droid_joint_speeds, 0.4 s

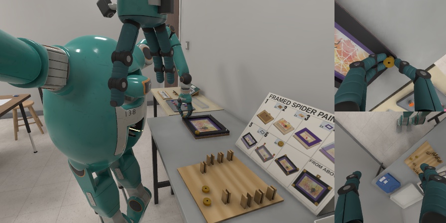R joints 96 81 -47 107 115 -116 -33, 370 -286 1195, 0 0 -100, 0 100 0, 126, tips 0 -75 146, 12 74 147, -12 74 147. L joints 34 117 -84 128 -101 30 -164, 163 497 805, 0 -1 -100, -98 21 0, 16, tips 0 17 145, 12 -16 146, -12 -17 146. Torso joints 482. Base. Camera 529 -545 1264, -39 84 -37, 91 42 -1

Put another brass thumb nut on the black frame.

[0.00, 0.00, 0.00, 0.00, 0.00, 0.00, 0.00, 0.00, 0.000, 0.000, 0.000, 0.000, 0.000, 0.000, 0.000, 0.000, 0.000, 0.00, 0.00, 0.00, 0.00, -0.02, 0.00, 0.05, 0.89, 0.000, 0.032, 0.013, 0.000, -0.019, 0.006, 0.000, -0.026, 0.009, 0.000, 0.000, 0.000, 0.000]
